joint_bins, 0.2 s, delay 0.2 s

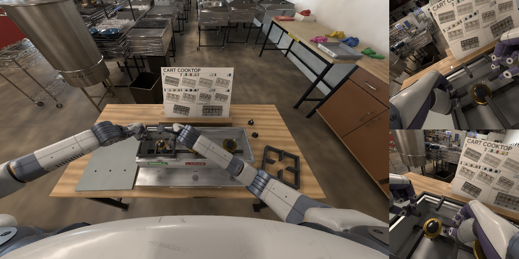R joints 31 7 -57 101 7 -72 73, 506 122 964, 1 45 -89, 100 -1 1, 0, tips 15 37 124, 16 56 125, 6 45 63, -10 43 55, -22 42 50. L joints 35 66 -57 117 40 -49 60, 505 256 964, 1 -22 -97, -100 1 -1, 0, tips 15 -37 124, 16 -56 125, 7 -45 63, -10 -42 56, -22 -42 51. Torso joints 819. Base. Head 0 52. Camera 126 1 1523, 62 0 -79, 0 -100 0

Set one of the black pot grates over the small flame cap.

127 128 128 127 127 130 128 0 128 128 128 128 128 128 128 128 128 128 128 128 128 128 128 127 128 128 127 126 129 129 1 128 128 128 128 128 128 128 128 128 128 128 128 128 128 128 128 128 128 128 128 128
